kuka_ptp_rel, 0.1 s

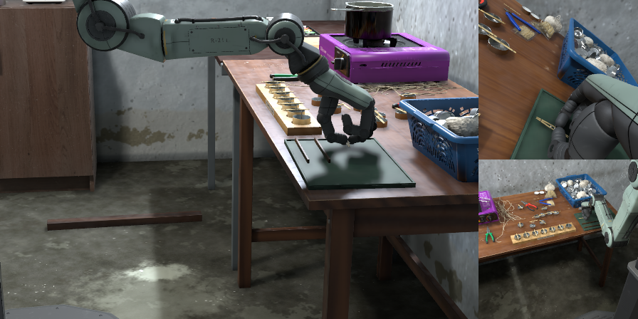R joints 16 11 83 2 -55 -4, 652 -139 9, 4 -1 -100, 97 -22 4, 0, tips 22 46 129, 25 66 131, 8 52 86, -13 49 76. Torso joints 675. Camera 128 -1586 480, 19 93 -31, 98 -20 1

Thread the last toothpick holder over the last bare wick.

PTP_REL {A1 0.00, A2 -0.04, A3 0.49, A4 -0.01, A5 -0.45, A6 0.02}
GRIP(0.5)
